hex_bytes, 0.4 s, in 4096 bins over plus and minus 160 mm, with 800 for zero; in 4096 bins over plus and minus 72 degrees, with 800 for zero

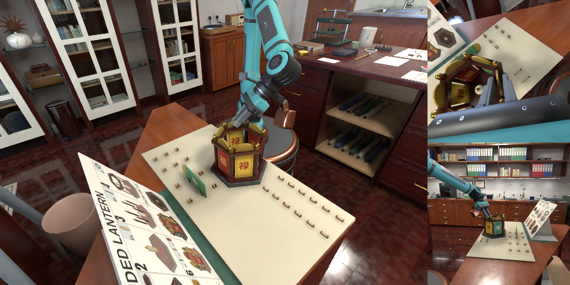R 59 383 650, -64 76 -6, -10 -1 99, 18. Base. Camera 546, -3 58 81, 100 5 0

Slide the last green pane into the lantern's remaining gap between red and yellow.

85F7FC716800800800D62800800800
